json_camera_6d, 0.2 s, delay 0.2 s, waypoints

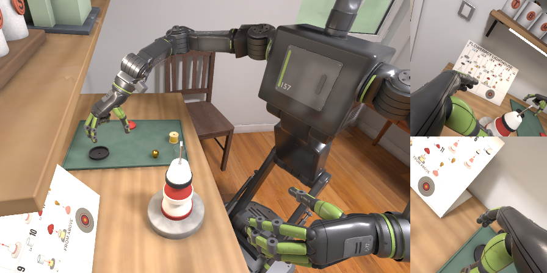R -299 -9 745, -5 85 53, -84 25 -48, 86, tips 15 -4 125, 24 97 125, 7 98 126, -10 41 66, -21 40 59. L 119 121 399, -63 -18 75, 76 -31 57, 96, tips 15 12 123, 21 -106 124, 4 -106 125, -13 -107 122, -28 -104 102. Base. Camera 625, 12 -80 -59
{"right": {"position": [-0.299, -0.009, 0.745], "rotation": [0.537, 0.469, -0.701, -0.842, 0.252, -0.477], "gripper": 0.086, "thumb": [0.015, -0.004, 0.125], "index": [0.024, 0.097, 0.125], "middle": [0.007, 0.098, 0.126], "ring": [-0.010, 0.041, 0.066], "little": [-0.021, 0.040, 0.059]}, "left": {"position": [0.119, 0.121, 0.399], "rotation": [-0.130, -0.933, -0.337, 0.764, -0.311, 0.566], "gripper": 0.096, "thumb": [0.015, 0.012, 0.123], "index": [0.021, -0.106, 0.124], "middle": [0.004, -0.106, 0.125], "ring": [-0.013, -0.107, 0.122], "little": [-0.028, -0.104, 0.102]}, "base": [0.000, 0.000, 0.000]}

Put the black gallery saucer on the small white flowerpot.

{"right": {"position": [-0.374, -0.006, 0.810], "rotation": [0.496, 0.533, -0.686, -0.863, 0.218, -0.455], "gripper": 0.087, "thumb": [0.016, -0.005, 0.125], "index": [0.024, 0.098, 0.126], "middle": [0.007, 0.098, 0.126], "ring": [-0.010, 0.041, 0.065], "little": [-0.021, 0.040, 0.059]}, "left": {"position": [0.120, 0.121, 0.399], "rotation": [-0.130, -0.933, -0.337, 0.764, -0.311, 0.565], "gripper": 0.096, "thumb": [0.015, 0.012, 0.123], "index": [0.021, -0.106, 0.124], "middle": [0.004, -0.106, 0.125], "ring": [-0.013, -0.107, 0.122], "little": [-0.028, -0.104, 0.102]}, "base": [0.000, 0.000, 0.000]}
